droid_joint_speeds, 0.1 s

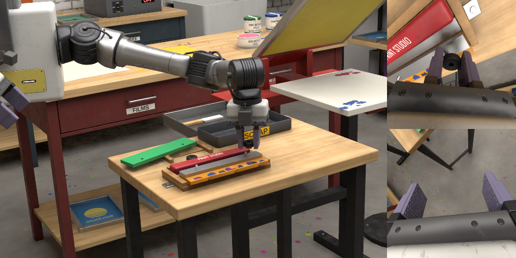R joints 77 20 -63 104 -93 75 2, 492 56 199, 6 63 -77, 98 -19 -9, 94. L joints 55 64 -39 72 -111 103 155, 521 602 71, 0 1 -100, 39 92 1, 27. Torso joints 265. Camera 1975 241 608, -94 15 -32, 17 98 -6

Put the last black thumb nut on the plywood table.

[0.00, 0.00, 0.00, -0.01, 0.01, 0.00, -0.01, 0.00, -0.11, 0.20, 0.03, -0.32, 0.07, -0.19, -0.58, 0.84, 0.000]
